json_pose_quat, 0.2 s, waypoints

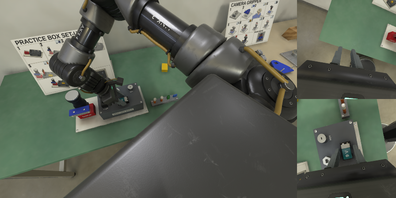R 426 -159 99, -18 -40 -90, -91 41 0, 40. L 482 401 229, 43 -13 -89, -30 -95 0, 27. Head -41 58. Camera 101 -45 620, 39 -35 -85, -66 -75 0
{"right": {"position": [0.426, -0.159, 0.099], "rotation": [0.188, 0.530, -0.818, 0.122], "gripper": 0.040}, "left": {"position": [0.482, 0.401, 0.229], "rotation": [0.034, 0.961, -0.149, 0.230], "gripper": 0.027}, "head": [-0.721, 1.018]}

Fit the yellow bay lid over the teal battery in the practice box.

{"right": {"position": [0.426, -0.159, 0.106]}}
